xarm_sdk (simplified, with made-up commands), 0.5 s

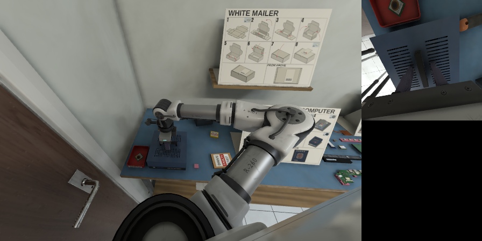R 607 -63 101, 0 -1 -100, 95 -33 1, 45. Base. Head -16 45. Camera 248 -23 620, 68 -20 -71, -28 -96 0
arm.set_servo_cartesian([606.7, -62.6, 101.0, 179.7, 0.5, 71.0])
arm.set_gripper_position(346)
base.move(0.0, 0.0, 0.0)
head.move(-16.4, 45.0)

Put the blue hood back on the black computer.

arm.set_servo_cartesian([605.8, -62.3, 126.9, 179.7, 0.6, 71.0])
arm.set_gripper_position(345)
